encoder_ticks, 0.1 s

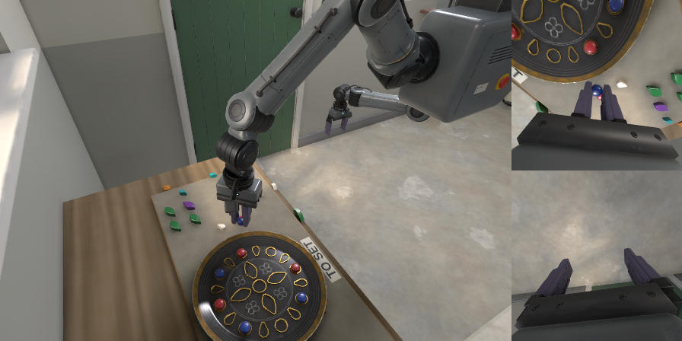R joints 21 -7 -17 65 1 -87 18, 529 -81 577, 0 0 -100, 0 100 0, 94. L joints 25 136 -98 101 -22 30 26, -19 727 850, 0 0 -100, 72 70 0, 20. Torso joints 293. Base. Camera -474 922 1410, 68 -36 -64, -47 -88 -1
2287,1968,1850,2792,2059,1053,2250,94,2336,3598,927,3199,1793,2394,2342,20,293,0,0,2048

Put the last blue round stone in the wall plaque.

2287,1969,1849,2792,2059,1053,2251,94,2359,3629,853,3221,1824,2387,2301,17,293,0,0,2048
